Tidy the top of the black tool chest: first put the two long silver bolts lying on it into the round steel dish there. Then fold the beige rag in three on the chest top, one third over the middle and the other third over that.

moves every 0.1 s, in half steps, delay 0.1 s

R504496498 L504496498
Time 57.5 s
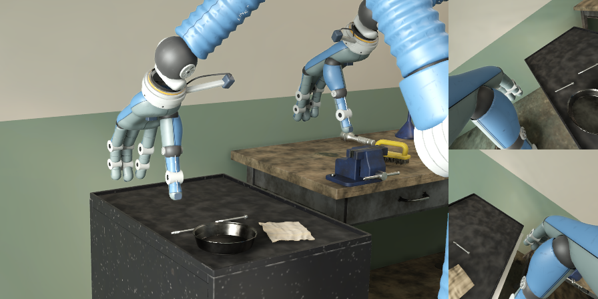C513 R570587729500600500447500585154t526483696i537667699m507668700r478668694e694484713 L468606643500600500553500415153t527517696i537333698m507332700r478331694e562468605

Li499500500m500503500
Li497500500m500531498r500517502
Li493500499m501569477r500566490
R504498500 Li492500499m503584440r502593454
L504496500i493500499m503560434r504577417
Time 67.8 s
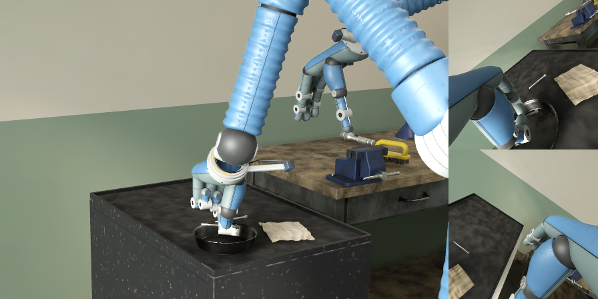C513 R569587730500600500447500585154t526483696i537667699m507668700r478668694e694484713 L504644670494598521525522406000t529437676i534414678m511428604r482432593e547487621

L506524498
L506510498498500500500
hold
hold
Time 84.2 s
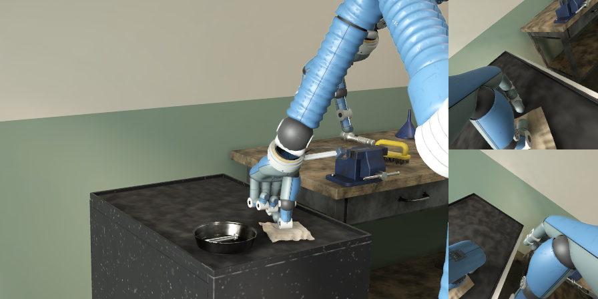C513 R570587730500600500447500585154t526483696i537667699m507668700r478668694e693484713 L541653713499600504529504404002t529445676i532403678m511430620r482436607e592493652

L504502496500500500500t500497500i500505500e474504500
Li500505500e468502497
Lt500498500i500504501e468504495
Lt500497500i500504500
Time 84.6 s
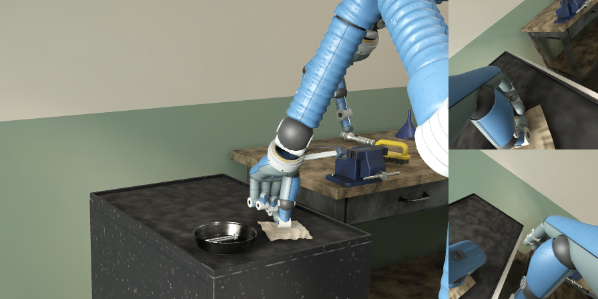C513 R570587730500600500447500585154t526483696i537667699m507668700r478668694e693484713 L541653713499600504529504404000t529440676i533409678m511430620r482436607e590492651

L504502496502500500500t500496500i500505500
Lt500496500
Lt500496500i500504500
L504502496500500502500t500496500i500504500
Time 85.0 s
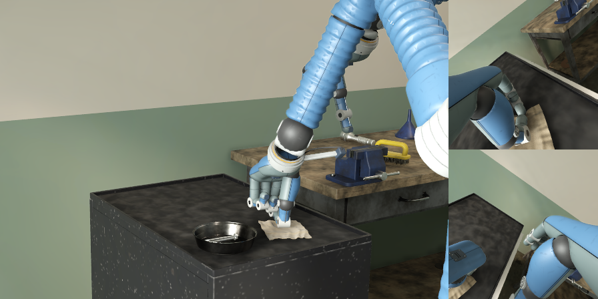C513 R570587730500600500447500585154t526483696i537667699m507668700r478668694e693484713 L541653713499600505529505405000t529437676i533413678m511430620r482436607e589492651

L504502496502500502500t500495500
L504498494508500504500t500499499i500501500e502516514
L504496490516500506500t501496497i501504498m500500497r500500497
L506490488528500508500t501495497i501506497m500501495r500500495
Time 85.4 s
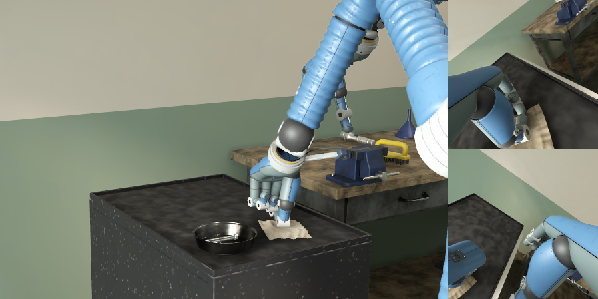C513 R570587730500600500447500585154t526483696i537667699m507668700r478668694e693484713 L541653713498600508529508405000t529436677i533414679m511430619r482436607e591493652

L506484484538500511500m500501495r500500495e499538530
L506480482546500513500m500500495r500500495e468542525
L504482480548500515500i501505498m500500495r500500495e448552527
L502488482540500513500m500500495r500499495
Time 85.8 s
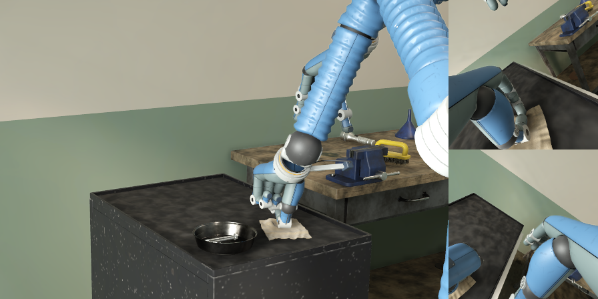C513 R570587730500600500447500585154t526483696i537667699m507668700r478668694e693484713 L542651712492596527528528408000t529436676i533414679m511430613r482435600e591498656

L502492486530500509500m500500495r500499496
L502496490520502504500m500500495r500499496e420524497
L504496492516502502500m500500495r500499496e371504466
L502494492514502502500m500499496r500499496e359500456
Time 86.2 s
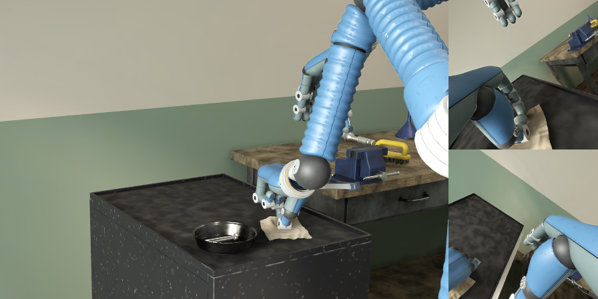C513 R570587730500600500447500585154t526483696i537667699m507668700r478668694e693484713 L542649711486589543526545414000t529436676i534414679m511430606r482434594e581503657

L500492490516502502500m500499497r499498497e391512470
L502490486520502504500m500498497r499498498e434536497
L504486478530502507500e458568523
L507484466536502507500e465588537
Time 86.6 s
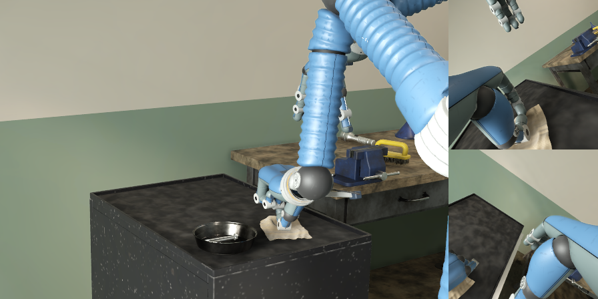C513 R570587729500600500447500585154t526483696i537667699m507668700r478668694e693484713 L541648710485585550524553419000t529436676i534414679m511429602r481432590e568506654

L509484456536502507500r500499500e469596539
L511490452526502504500e477578532
L511496454510500502500e488542516
L513502464492500498500e504494500
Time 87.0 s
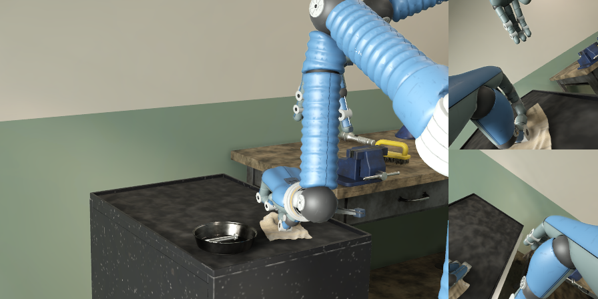C513 R570587729500600500447500585154t526483696i537667699m507668700r478668694e694484713 L542645704482575564521567429000t529436676i533414679m511428601r481431590e564518659

L512506474474498494500e524448482
L510508482466498491500e552426483
L508508486464498491500e570426487
L506504488470498493500
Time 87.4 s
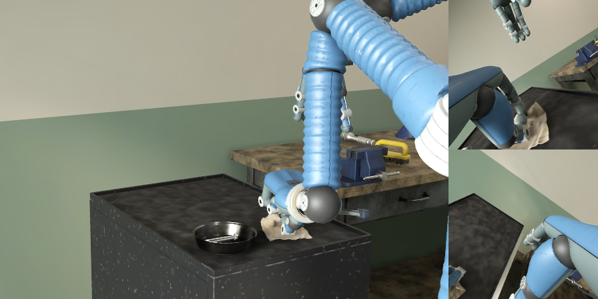C513 R570587729500600500447500585154t526483696i537667699m507668700r478668694e693484713 L544648700484582555524558422000t529436676i533414679m511428601r481431590e570510657

hold
hold
hold
hold
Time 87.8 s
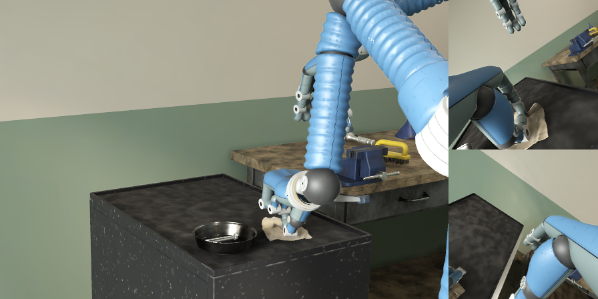C513 R570587729500600500447500585154t526483696i537667699m507668700r478668694e693484713 L544649698486587547526549417000t529436676i534414679m511428601r481431590e575505656

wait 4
L504496498
hold
hold
L504500498494500498500
L506504496486500496500
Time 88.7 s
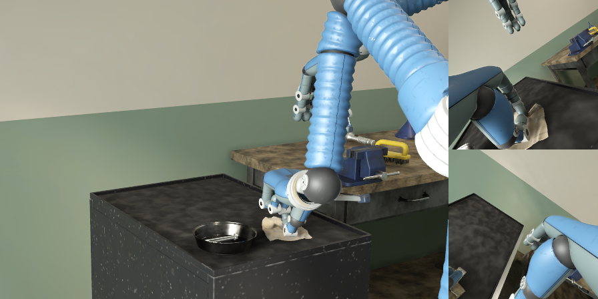C513 R570587729500600500447500585154t526483696i537667699m507668700r478668694e693484713 L544649698486588546526548416000t529436676i534414679m511428601r481431590e575505656

L506508494482500494500
L504506492480500496500
L504502494484500498500
hold
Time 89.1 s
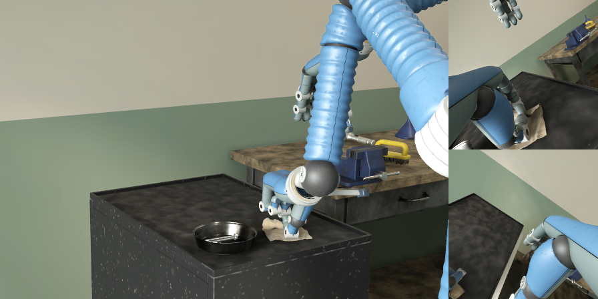C513 R570587729500600500447500585154t526483696i537667699m507668700r478668694e693484713 L545651697489592537527539412000t529436676i534414679m511428601r481431590e579500654

hold
hold
L502498498500500500500
hold
hold
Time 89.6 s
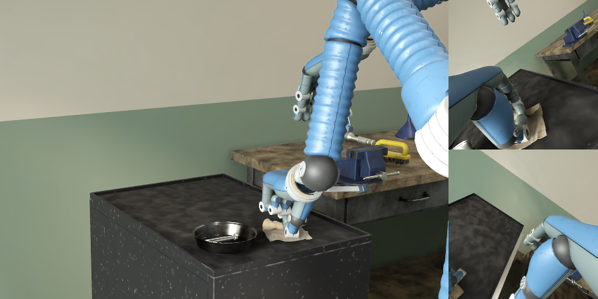C513 R570587729500600500447500585154t526483696i537667699m507668700r478668694e693484713 L545651697489593536527537411000t529436676i534414679m511428601r481431590e581499654

Lt501496498i501503498m500500502r500501501
Lt501502499i500498499m500501508r501503507
Lt501508499i499491499m499502514r500502508
Lt500510500i498490500m499499512r501504512
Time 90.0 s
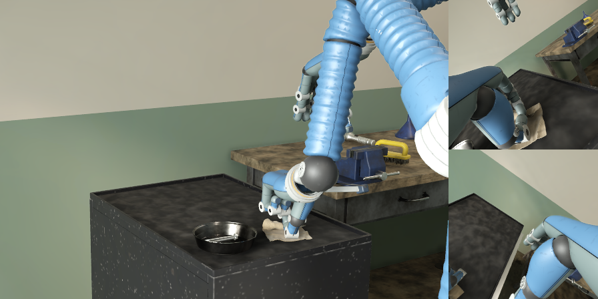C513 R570587729500600500447500585154t526483696i537667699m507668700r478668694e693484713 L545651696489593536527537411000t529437676i534413678m511429607r481433594e580499654

Lt500509500m500499507r500502510
Lt500507501m500500504r500501507
Lt500505501i500499500m500500503
Lt500504501m500500503
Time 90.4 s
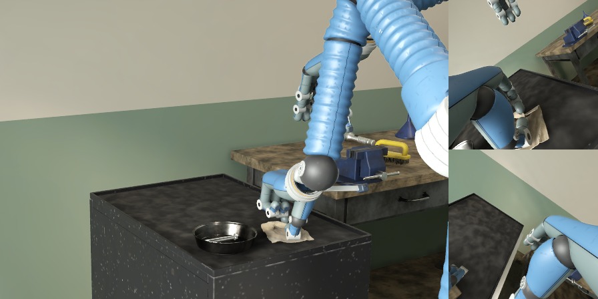C513 R570587729500600500447500585154t526483696i537667699m507668700r478668694e693484713 L545650697489593535527537411003t529445675i532404679m511429617r482435606e581499654

L502494498500500500500t500504501m500501502
L502486498496500500500
L502472498492500498500
L502456498488500496500t500501501e523444460
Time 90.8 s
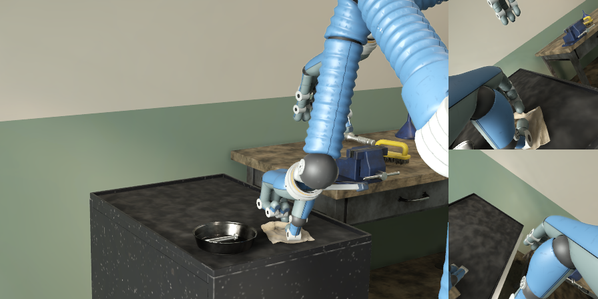C513 R570587730500600500447500585154t526483696i537667699m507668700r478668694e693484713 L545650696489593534527536411006t529449676i532403679m511430620r481435606e582497652

L492450508482500494500t500498500e523432446
L476454526478500494500t500497500e511432442
L457464545474500494500
L443474561472500492500
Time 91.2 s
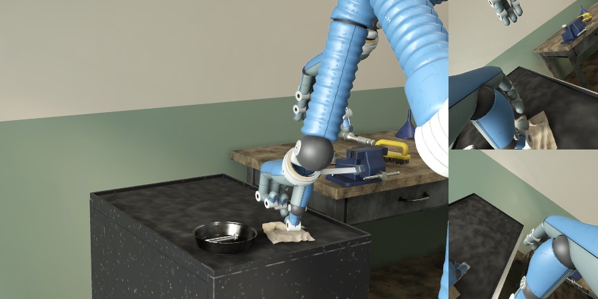C513 R570587729500600500447500585154t526483696i537667699m507668700r478668694e693484713 L543644698493597525528526408004t529447676i532403679m511430620r481435606e585486644

L435480567472500494500
L435484565474500494500e448494477
L443486555478500496500e442504483
L457488543486498498500e444510487
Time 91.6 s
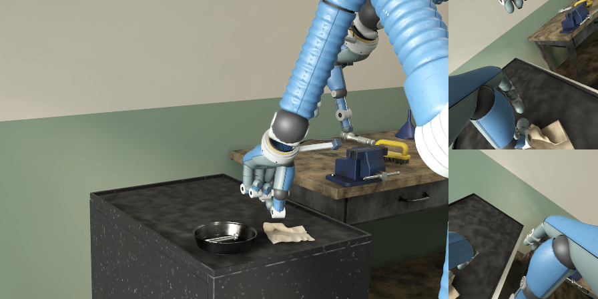C513 R570587730500600500447500585154t526483696i537667699m507668700r478668694e693484713 L533642707498600509528509405004t529447676i532403679m511430620r481435606e577482637

L471488530492498500500e452510491
Le472512500
L498494506
hold
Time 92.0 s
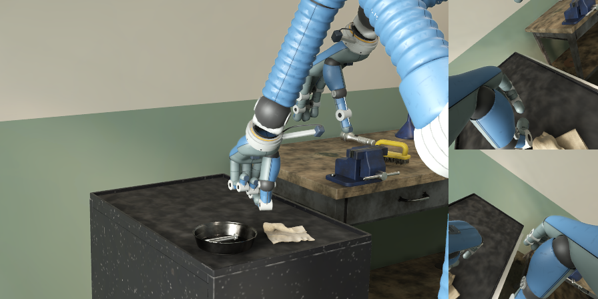C513 R570587729500600500447500585154t526483696i537667699m507668700r478668694e694484713 L528641711500600502529502404004t529447676i532403679m511430620r481435606e572482634

hold
hold
L508502494500506500500
L514504488500512500500
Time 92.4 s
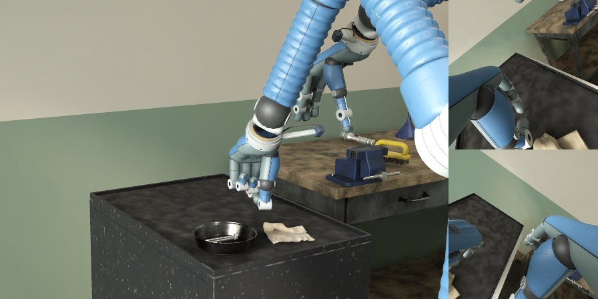C513 R570587730500600500447500585154t526483696i537667699m507668700r478668694e694484713 L528641711499600503529503404004t529447676i532403679m511430620r481435606e573482635

L526510480500524500500
L534514473500532500500
L543518469500540500500e432514477
L545522467500542500500e426518477
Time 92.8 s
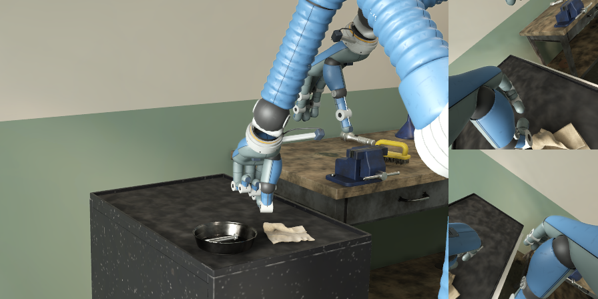C513 R570587729500600500447500585154t526483696i537667699m507668700r478668694e693484713 L531643709499600503517503402004t529447676i532403679m511430620r481435606e568483633

L536532473500534500500e434528491
L526542480500524498500e450538511
L516542488500512498500e464542523
L510538494e474538526
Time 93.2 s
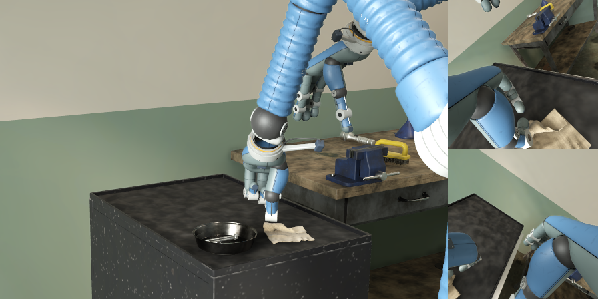C513 R570587729500600500447500585154t526483696i537667699m507668700r478668694e694484713 L536648705499600504499504400004t529447676i532403679m511430620r481435606e562486633

L506528498
L504522498
hold
hold
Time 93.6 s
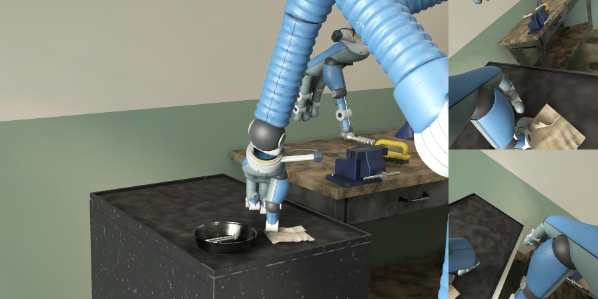C513 R570587730500600500447500585154t526483696i537667699m507668700r478668694e694484713 L537653705500600503498503400004t529446676i532404679m511430620r481435606e561489636

hold
hold
Lt500497500i500504500
Lt500496500i500505500
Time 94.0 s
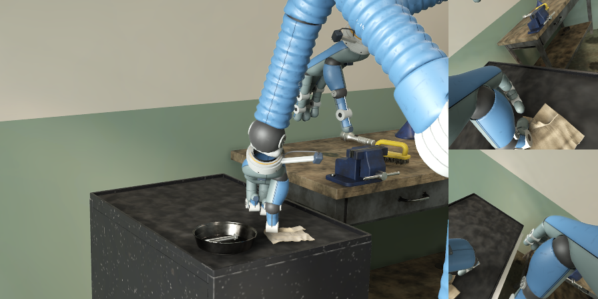C513 R570587729500600500447500585154t526483696i537667699m507668700r478668694e693484713 L537653705500600504498504400003t529446676i532404678m511430620r481435606e560489636

hold
L504502498498500500500t500497500i501505500
Lt500497500
Lt500497500i500504500
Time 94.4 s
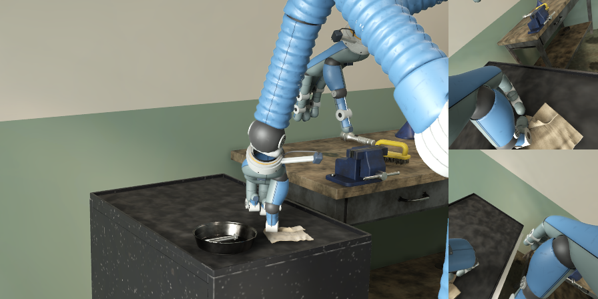C513 R570587729500600500447500585154t526483696i537667699m507668700r478668694e693484713 L537653705500600503498503400000t529441676i533410678m511430619r481435606e560489636

Lt500497500i500504501
L502502496498500502500t500497500i500504501
Lt500496500i500504500
Lt500496500i501504500
